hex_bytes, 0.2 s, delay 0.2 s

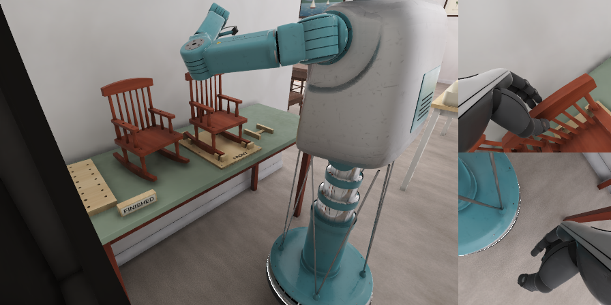R 613 802 969, 50 75 -45, -55 67 50, 24, tips 15 19 124, 16 74 126, 6 43 74. L -101 195 1074, 0 100 3, 70 2 -71, 30, tips 15 -24 124, 23 -69 125, 7 -69 125. Base. Camera 1260, 0 49 87, 100 0 0

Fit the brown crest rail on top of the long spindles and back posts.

800800800800800800BE88008008008008008008008008008037FE758800800800AF1800800800800800800800800800800800800
